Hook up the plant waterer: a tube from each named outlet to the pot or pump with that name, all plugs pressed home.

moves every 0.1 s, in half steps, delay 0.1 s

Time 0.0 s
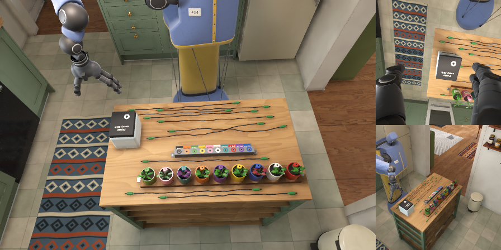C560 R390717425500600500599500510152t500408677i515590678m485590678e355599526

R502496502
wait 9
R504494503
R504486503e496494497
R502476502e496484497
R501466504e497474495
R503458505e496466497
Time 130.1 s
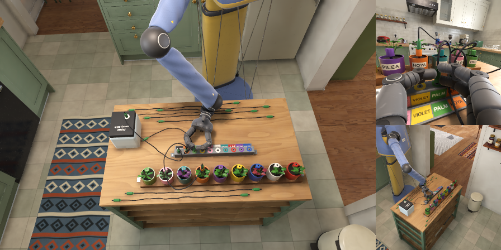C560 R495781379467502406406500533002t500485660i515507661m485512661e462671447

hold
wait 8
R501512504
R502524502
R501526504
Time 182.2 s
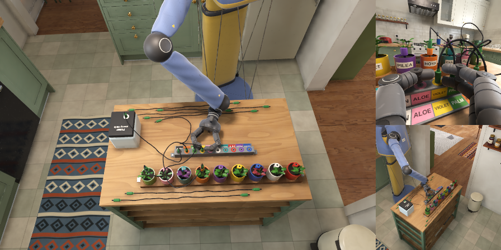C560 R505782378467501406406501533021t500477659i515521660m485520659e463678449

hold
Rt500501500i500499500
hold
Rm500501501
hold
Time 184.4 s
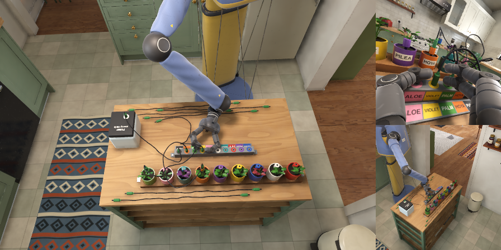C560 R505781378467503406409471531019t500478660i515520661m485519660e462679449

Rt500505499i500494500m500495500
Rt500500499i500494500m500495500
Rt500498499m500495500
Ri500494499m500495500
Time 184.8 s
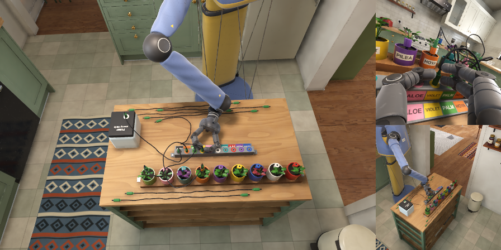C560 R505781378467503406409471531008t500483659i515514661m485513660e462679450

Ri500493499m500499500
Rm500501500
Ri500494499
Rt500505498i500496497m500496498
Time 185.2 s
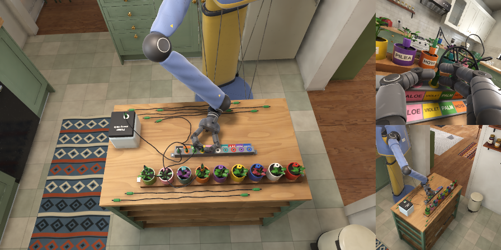C560 R505781378467502406410471531007t500482659i515510661m485512660e462679450

Rt500514492i500489492m500488494
Rt500522487i500482488m500482490
Rt500523484i500480487m500481488
Rt500522485
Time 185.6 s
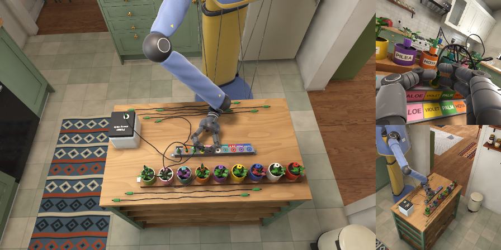C560 R505781378467503406409471531001t500485658i515507659m485510659e462679449

Rm500480489
hold
Rt500522485
hold
R500504502i500482488m500479488
R500510502
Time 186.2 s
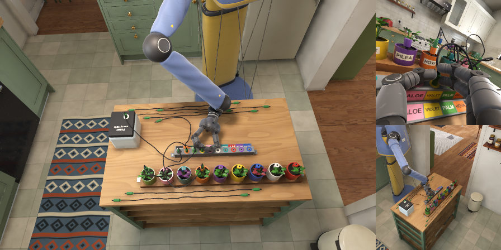C560 R505781378467502406409471531000t500486658i515507659m485510660e462680450

R500512502
R500516502
R498520502
R498520502
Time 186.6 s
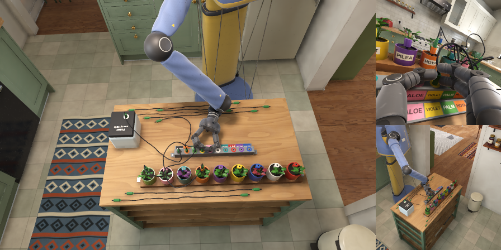C560 R505781378467503405409472530000t500487658i515507660m485511660e464679449

R498520502
hold
R498512502
R498504502
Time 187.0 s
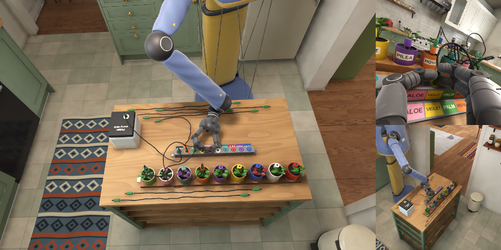C560 R505781378468504405409472530000t500487658i515507660m485511660e464679449

R498502502
hold
hold
R501494504500500500500
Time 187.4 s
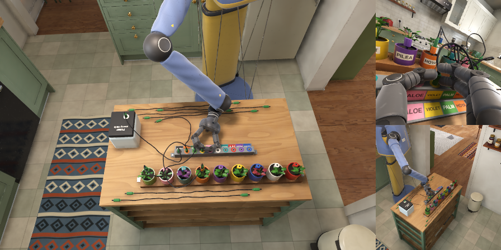C560 R505781378467503406409471530000t500486658i515507660m485511660e463679449

hold
hold
hold
Rt500522484i500481487m500478487
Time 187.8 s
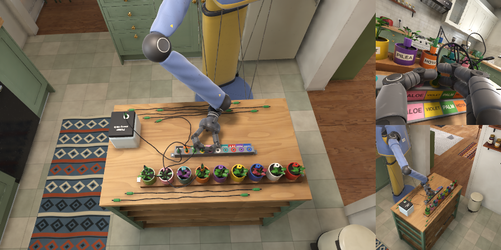C560 R505781378467504406409471530000t500486658i515507660m485511660e462679449

R502498502497500504500t500518487i500486490m500483490
R500504502497500506500t500506495i500499496m500496495
R500504502497500506500t500493501i500512500m500508500
Rt500490502i500514500m500511500
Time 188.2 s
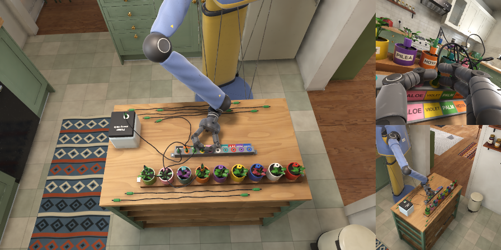C560 R505781378468502405409471530007t500484658i515514660m485514659e462680449

Rt500489502i500513500m500512501
Rt500489502i500509500m500507501
Rt500490501i500503500
Rt500491500i500499500m500499500
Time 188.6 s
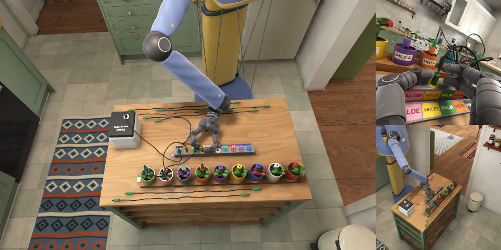C560 R504781378468503405409471530023t500478659i515524660m485523660e463678449

Rm500499500
hold
hold
hold
Rt500494502
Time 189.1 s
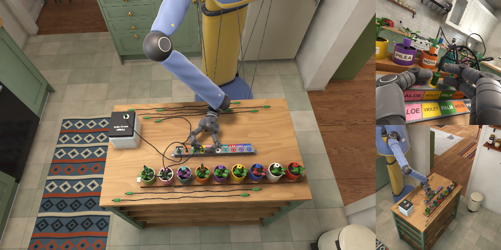C560 R504781378469503405409471529023t500476658i515522660m485522660e463678449

hold
R508506503
hold
R506506503
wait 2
R510500518501502506500t500495502
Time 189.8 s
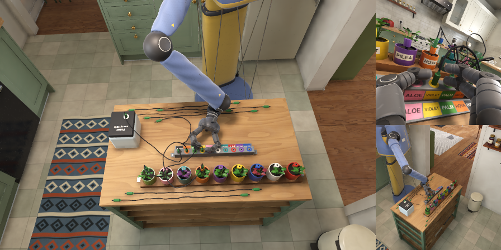C560 R505781378469503405409472529024t500476658i515522660m485522660e463678449

R514494540507498505500
R519480565511496495500t500498501
R524464586517494482500t500502500
R516464589520500460500t500504499
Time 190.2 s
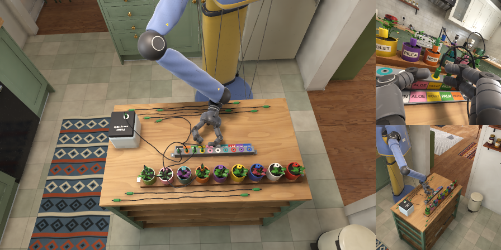C560 R509778390472515405406475523028t500471660i515522660m485522660e453676453

R502470575518512442500t500505499
R492482557519522434500
R486490542519526434500t500502499
R481494532519532434500
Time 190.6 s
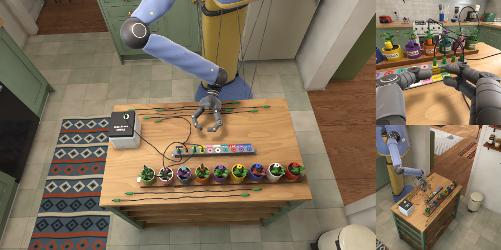C560 R507774403473540413408515535023t500476659i515522660m485522660e439665459

R480494527521536436500e433450543
R480494529521540440500e425480556
R482492530518540444500e441486548
R480488525516542446500e447474545
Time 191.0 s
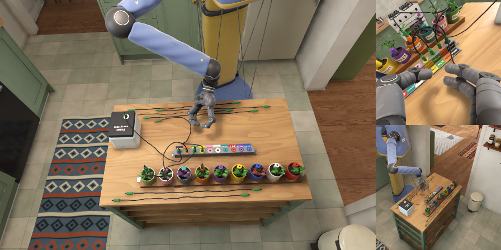C560 R501775408474564428436545562023t500476659i515522660m485522660e425660469

R471490522514548447500
R465490521509552449500
R460492523507556450500
R461492521506558454500
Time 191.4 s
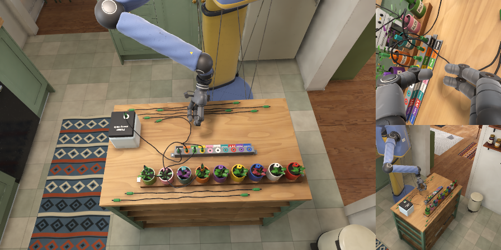C560 R494774413478579442486556582023t500476659i515522660m485522660e414656479

R461492519504560456500
R461492519504562458500
R461494519504564460500
R461492517501566464500e473482535
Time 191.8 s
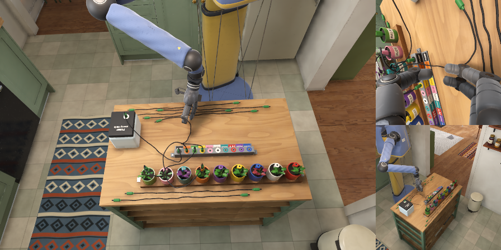C560 R485773417481587455542549576023t500476659i515522660m485522660e407653488

R461494517501566466500e475478533
R462494515503566468500
R461494517502566470500
R461494517502568472500
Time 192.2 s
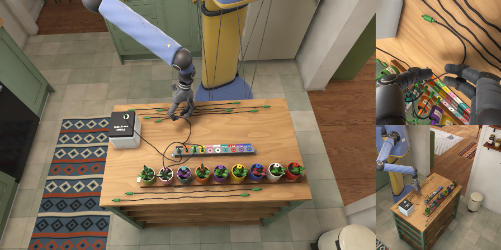C560 R476773420483592465584532544023t500476659i515522660m485522660e402649495

R462496515502570474500
R464496515502572474500
R464496515501570476500
R466496513503570478500
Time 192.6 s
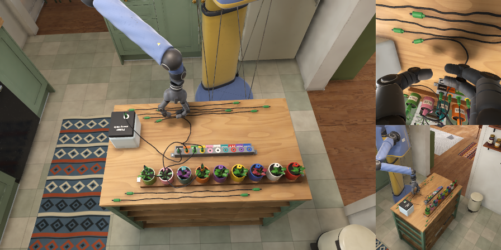C560 R468773424486596475599513493023t500476659i515522660m485522660e398647501

R466498513503570478500
R468500512503572480500
R468502514505572482500
R470502512505572482500
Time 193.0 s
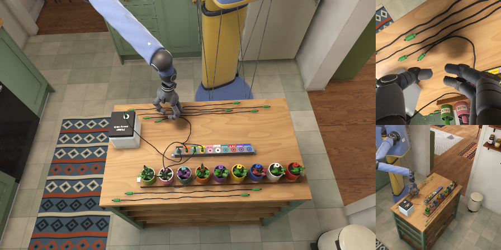C560 R459774426491599486578498437023t500476659i515522660m485522660e395645505

R472504512505572482500
R472506512506574485500
R474510510506572487500
R477514509506568489500
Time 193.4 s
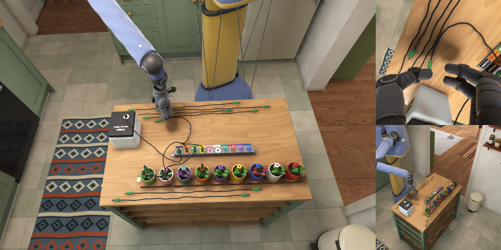C560 R454776428496600493538495408023t500476659i515522660m485522660e393644509

R483520508507558491500
R489526507507544493500
R497530504507528495500
R502524502505516497500
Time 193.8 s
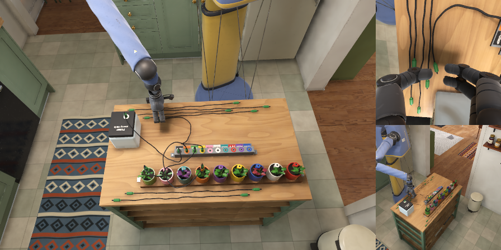C560 R451782429500600499504499400023t500476659i515522660m485522660e394646507

R500510502502506500500
hold
hold
R499508504500488500500
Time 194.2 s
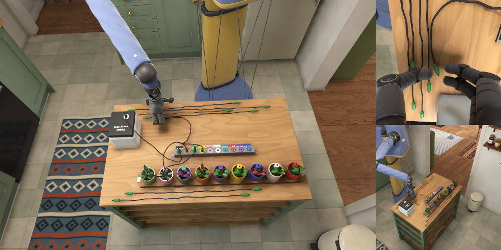C560 R451784429500600500501500400023t500476659i515522660m485522660e395646506

R497522506500474500500
R495528505500470500500
R493526507500470500500
R493524507498472500500e503500490
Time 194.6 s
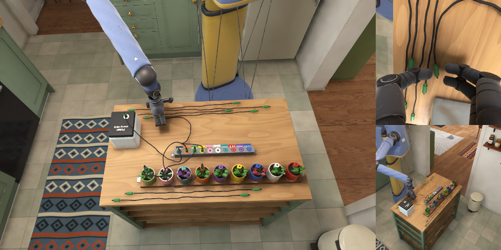C560 R449791430500600501524501403023t500476659i515522660m485522660e395648505

R495524507498474500500
R497526504498482500500
R499524504500492500500
R499516504
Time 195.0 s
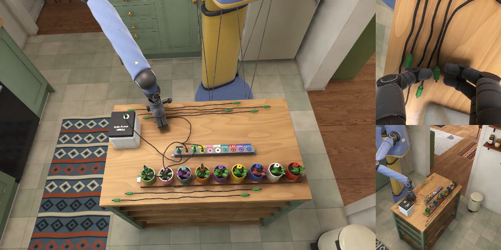C560 R449796430500600501535500406023t500476659i515522660m485522660e396648503

R502506502
R504500503
hold
Rt500505500i500495500m500495500
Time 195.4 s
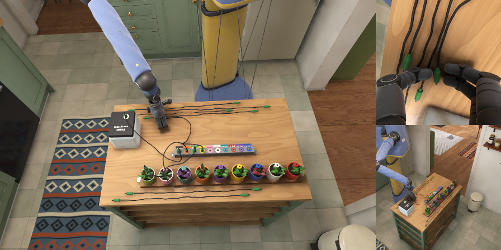C560 R449797430500600501535500406023t500476658i515522660m485522660e397649503

hold
Ri500495500m500495500
Rt500503500i500495500m500495500
Rt500503500i500495500m500495500
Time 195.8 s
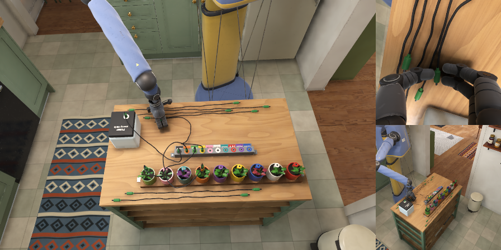C560 R449797430500600501535500406013t500481659i515517660m485516660e397649503

Rt500503500i500495500m500495500
Rt500504500i500495500m500495500
Rt500499500i500495500m500499500
Ri500495500
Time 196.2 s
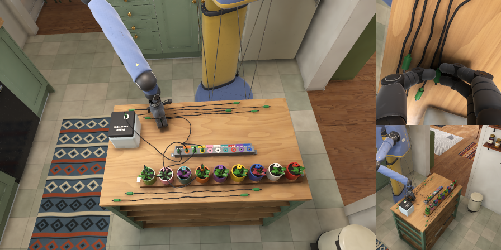C560 R449797430500600501535500406005t500483659i515511660m485512661e397649503

Ri500495500
Ri500495500
Rt500504498i500498498m500497498
R499498504t500505498i500498498m500496498
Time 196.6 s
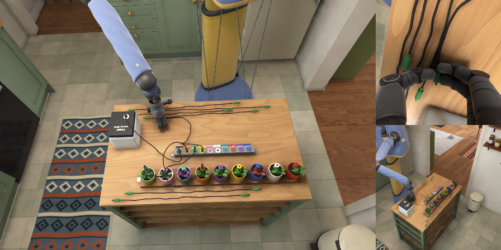C560 R449797430500600500535500406005t500482659i515507661m485512660e397649503

R499502504
R502502502
hold
hold
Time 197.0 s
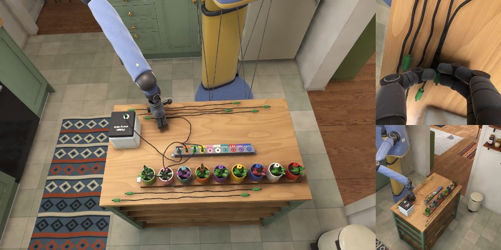C560 R449797430500600500535500406004t500483658i515508660m485512660e397649503

hold
R499476504496502499500
R499450504494502499500
R511424493489506494500
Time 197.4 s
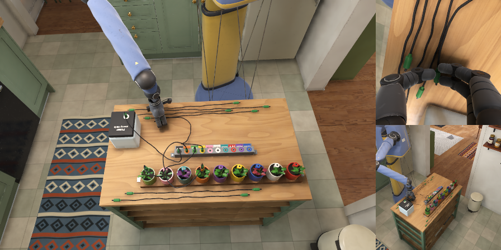C560 R448793430501600498534498406004t500483658i515508660m485512660e395647506

R527408478481510489500t500504498i500497498
R544406460478512485500t500505498i500496498m500496498
R558410446477514481500
R566414437477514481500t500506498m500495498
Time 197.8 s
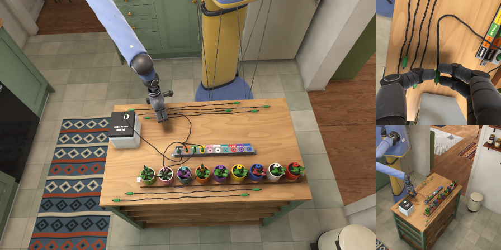C560 R459771420512597480522478405004t500483658i515508660m485512660e390642515

R566416435475512480500t500506497i500495497
R566420437475512478500t500507497i500494497m500494497
R568418437475512478500t500507496m500493497
R570418437477510479500t500508496
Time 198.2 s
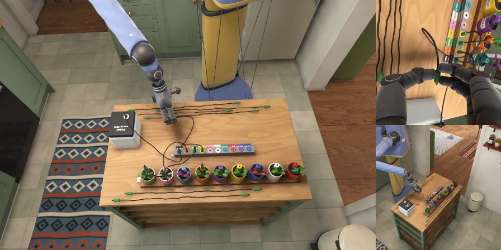C560 R472755406522591464511461409004t500484659i515508661m485512660e389640517

R572418435477510479500i500493496m500492496
R571422437477510477500
R572422435477510477500t500510495i500492496m500491496
R570424437479510477500
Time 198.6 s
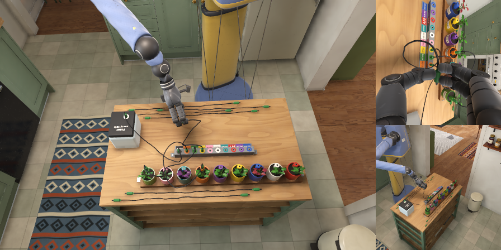C560 R488738391532579448496446416004t500484659i515508661m485512661e390640515

R569422439479510477500t500511494i500491495m500490495
R571422439477510475500
R573424438477510475500t500512493i500490494m500489494
R573424438480510473500
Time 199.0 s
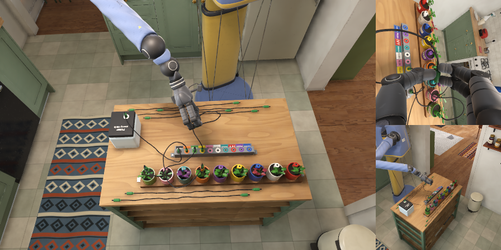C560 R504721376541563434479436426003t500484659i515508661m485512661e393642509

R575426438480510473500e520508458
R577428438480510471500t500513492i500489493m500488493e525508455
R578428436480512469500e529512450
R580434437480514467500
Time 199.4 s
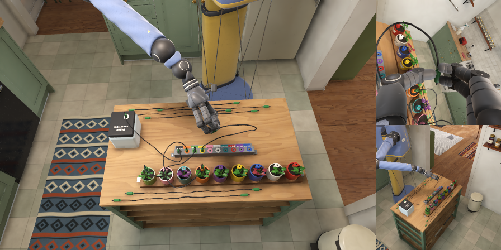C560 R521705361547544423459434437003t500484659i515508661m485512661e399644498

R584438435479514465500t500515491i500488492m500487493
R590458436480518457500
R591480440481524449500
R577536456487528448500t500516490i500487492m500486492e578578420
